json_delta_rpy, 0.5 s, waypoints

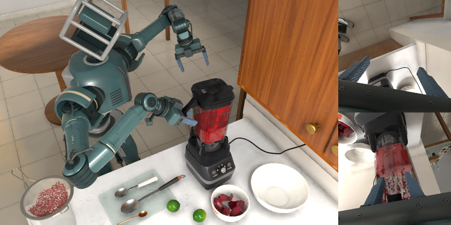R 460 -118 340, 61 49 -62, -63 78 0, 46. L 380 247 320, 30 7 -95, 92 25 31, 106. Base. Camera 680 -981 1165, -25 70 -67, 95 31 -3

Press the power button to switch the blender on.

{"right": {"position": {"x": -39.3, "y": -45.5, "z": 36.5}, "rotation": {"roll": 1.2, "pitch": 2.6, "yaw": -6.5}}, "left": {"position": {"x": -0.2, "y": -0.3, "z": 0.6}}, "base": {"forward": 0.2, "left": 0.2, "turn_left": 0.0}}
